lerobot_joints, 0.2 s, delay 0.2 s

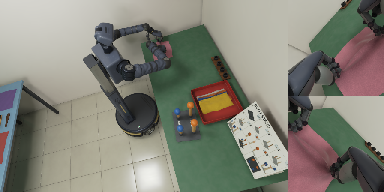R joints 69 10 -92 94 31 -93 101, 532 26 50, 2 -1 -100, 96 -27 3, 0, tips 13 36 124, 23 45 124, 6 49 123, -10 43 56, -22 42 51. L joints 49 41 -54 87 63 -55 -5, 612 186 49, 2 -1 -100, -77 64 -2, 0, tips 17 -45 122, 24 -52 124, 6 -52 124, -10 -43 55, -22 -42 51. Torso joints 695. Base. Camera -145 -1153 1489, 14 52 -84, 80 -56 -21
{"right_j1.pos": 68.7, "right_j2.pos": 10.3, "right_j3.pos": -92.4, "right_j4.pos": 93.7, "right_j5.pos": 30.8, "right_j6.pos": -92.8, "right_j7.pos": 100.7, "right_grip.pos": 0, "right_thumb_x.pos": 12.8, "right_thumb_y.pos": 36.1, "right_thumb_z.pos": 124.0, "right_index_x.pos": 23.4, "right_index_y.pos": 44.7, "right_index_z.pos": 123.6, "right_middle_x.pos": 5.8, "right_middle_y.pos": 49.5, "right_middle_z.pos": 122.9, "right_ring_x.pos": -10.4, "right_ring_y.pos": 43.3, "right_ring_z.pos": 56.0, "right_little_x.pos": -21.7, "right_little_y.pos": 41.5, "right_little_z.pos": 50.7, "left_j1.pos": 48.6, "left_j2.pos": 41.0, "left_j3.pos": -54.0, "left_j4.pos": 86.8, "left_j5.pos": 62.7, "left_j6.pos": -55.2, "left_j7.pos": -5.4, "left_grip.pos": 0, "left_thumb_x.pos": 17.0, "left_thumb_y.pos": -45.0, "left_thumb_z.pos": 121.9, "left_index_x.pos": 23.6, "left_index_y.pos": -52.4, "left_index_z.pos": 124.3, "left_middle_x.pos": 5.8, "left_middle_y.pos": -52.1, "left_middle_z.pos": 124.4, "left_ring_x.pos": -9.8, "left_ring_y.pos": -43.3, "left_ring_z.pos": 55.5, "left_little_x.pos": -21.9, "left_little_y.pos": -41.6, "left_little_z.pos": 51.1, "t1.pos": 694.7, "forward.pos": 0.0, "left.pos": 0.0, "turn_left.pos": 0.0}

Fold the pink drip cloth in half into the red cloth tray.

{"right_j1.pos": 71.6, "right_j2.pos": 10.7, "right_j3.pos": -91.8, "right_j4.pos": 95.8, "right_j5.pos": 32.6, "right_j6.pos": -94.8, "right_j7.pos": 100.0, "right_grip.pos": 0, "right_thumb_x.pos": 16.2, "right_thumb_y.pos": 52.5, "right_thumb_z.pos": 118.3, "right_index_x.pos": 20.7, "right_index_y.pos": 39.4, "right_index_z.pos": 120.9, "right_middle_x.pos": 5.4, "right_middle_y.pos": 46.4, "right_middle_z.pos": 121.9, "right_ring_x.pos": -10.6, "right_ring_y.pos": 43.6, "right_ring_z.pos": 55.9, "right_little_x.pos": -21.0, "right_little_y.pos": 40.8, "right_little_z.pos": 51.3, "left_j1.pos": 49.9, "left_j2.pos": 41.9, "left_j3.pos": -52.8, "left_j4.pos": 89.2, "left_j5.pos": 63.2, "left_j6.pos": -56.4, "left_j7.pos": -4.3, "left_grip.pos": 0, "left_thumb_x.pos": 17.1, "left_thumb_y.pos": -54.3, "left_thumb_z.pos": 117.9, "left_index_x.pos": 22.3, "left_index_y.pos": -47.2, "left_index_z.pos": 122.2, "left_middle_x.pos": 5.2, "left_middle_y.pos": -46.1, "left_middle_z.pos": 121.3, "left_ring_x.pos": -9.9, "left_ring_y.pos": -43.0, "left_ring_z.pos": 55.5, "left_little_x.pos": -21.5, "left_little_y.pos": -41.6, "left_little_z.pos": 51.1, "t1.pos": 694.7, "forward.pos": 0.0, "left.pos": 0.0, "turn_left.pos": 0.0}
